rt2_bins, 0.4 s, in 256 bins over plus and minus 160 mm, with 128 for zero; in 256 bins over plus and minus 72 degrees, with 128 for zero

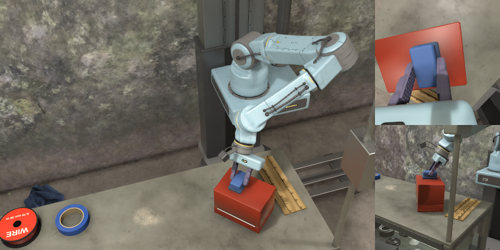R 508 -215 154, 34 -37 -86, -74 -68 0, 35. Camera 1366 -521 1250, -71 14 -69, 25 96 -7

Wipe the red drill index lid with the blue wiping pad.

0 113 114 128 128 128 128 164
